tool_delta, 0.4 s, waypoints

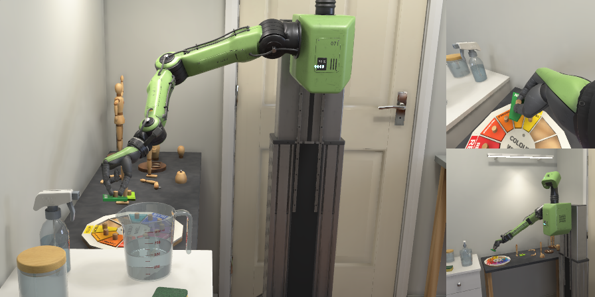R -283 514 1425, 5 80 -59, -96 -13 -26, 2, tips 16 34 124, 16 57 125, 6 45 63, -10 43 56. Base. Camera 651, 1 26 97, 100 -2 0

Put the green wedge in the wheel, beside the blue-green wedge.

R455540485465500548498t501512496i502488495m500499501r500500500 B500500500
